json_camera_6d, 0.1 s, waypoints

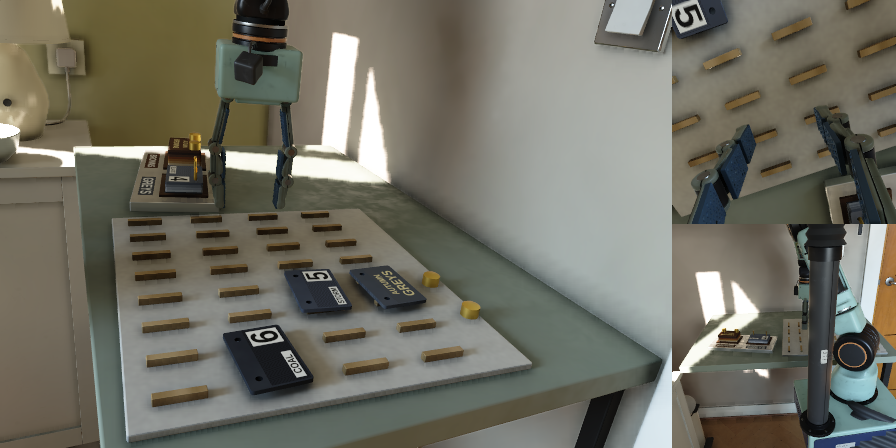R -111 -43 719, -12 92 38, -96 0 -29, 64. Base. Camera 319, 11 -92 -37
{"arm": {"position": [-0.111, -0.043, 0.719], "rotation": [0.260, 0.401, -0.878, -0.958, -0.004, -0.286], "gripper": 0.064}, "base": [0.000, 0.000, 0.000]}

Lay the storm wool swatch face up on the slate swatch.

{"arm": {"position": [-0.081, -0.025, 0.683], "rotation": [0.241, 0.393, -0.887, -0.964, -0.011, -0.267], "gripper": 0.064}, "base": [0.000, 0.000, 0.000]}
